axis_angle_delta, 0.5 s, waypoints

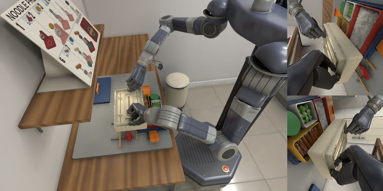R 545 -52 931, 71 0 -70, 0 100 0, 0, tips 17 41 122, 18 53 123, 6 45 63, -10 42 56, -22 41 51. L 546 162 931, 71 0 -70, 0 100 0, 0, tips 16 -41 123, 17 -53 123, 7 -45 63, -10 -43 56, -22 -42 51. Base. Camera 502 597 1534, -3 -70 -72, -99 10 -5

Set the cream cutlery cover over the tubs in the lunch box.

right position: -9.3 -1.8 -0.3; rotation: -0.49 0.83 0.25 0.3; thumb: 0.1 2.1 -1.0; index: 0.2 -2.1 -1.1; middle: 0.0 0.0 0.0; ring: -0.1 0.0 0.0; little: 0.0 0.0 0.0
left position: -9.3 -1.8 -0.3; rotation: -0.01 0.92 -0.38 0.4; thumb: 0.3 -2.4 -1.1; index: 0.5 2.2 -1.2; middle: 0.0 0.0 0.1; ring: 0.0 0.0 0.0; little: 0.0 0.0 0.0
base: 0.0 0.0 0.0
